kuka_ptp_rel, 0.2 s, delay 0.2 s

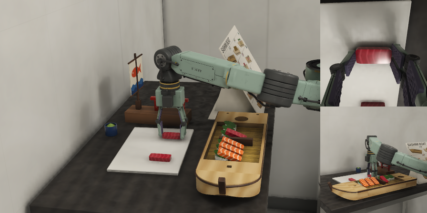R joints -69 109 83 96 70 95 62, 709 164 35, 0 0 -100, -100 1 0, 61. Torso joints 600. Base. Camera 377 1584 652, 23 -91 -34, -97 -23 -5

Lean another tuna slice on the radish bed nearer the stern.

PTP_REL {A1 -6.25, A2 1.42, A3 -5.67, A4 5.13, A5 -2.35, A6 0.06, A7 -0.81}
GRIP(60.7)
